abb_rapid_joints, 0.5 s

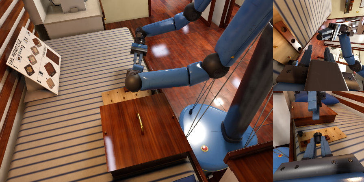R joints 5 20 53 69 -86 57, 535 -43 845, 3 93 -36, 97 7 25, 19. L joints 7 13 73 64 -92 -22, 517 67 883, 4 -90 -43, -26 -43 87, 39. Torso joints 722. Base. Camera 402 825 1484, 12 -70 -70, -99 -11 -7
T_ROB_R: MoveAbsJ [4.5,19.9,52.6,69.0,-86.1,56.9], vmax, fine, tool0;
T_ROB_R: g_MoveTo 18.5;
T_ROB_L: MoveAbsJ [7.1,12.9,72.8,64.2,-92.1,-22.0], vmax, fine, tool0;
T_ROB_L: g_MoveTo 39.3;
Set_torso [722.0];
Set_base [0.0,0.0,0.0];

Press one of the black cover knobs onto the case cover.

T_ROB_R: MoveAbsJ [0.1,22.6,42.5,79.8,-81.5,53.8], vmax, fine, tool0;
T_ROB_R: g_MoveTo 15.1;
T_ROB_L: MoveAbsJ [7.9,17.0,62.9,67.7,-90.0,-24.0], vmax, fine, tool0;
T_ROB_L: g_MoveTo 40.8;
Set_base [-0.1,0.0,0.0];
